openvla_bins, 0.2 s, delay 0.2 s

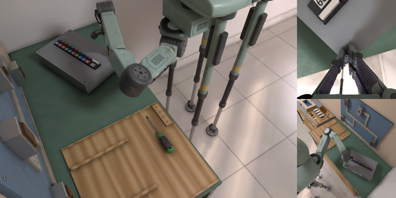R -177 -222 1203, 1 60 80, -19 -78 59, 8. Base. Camera 923, -1 -60 -80

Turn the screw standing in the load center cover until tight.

129 127 129 129 179 196 0 128 128 128
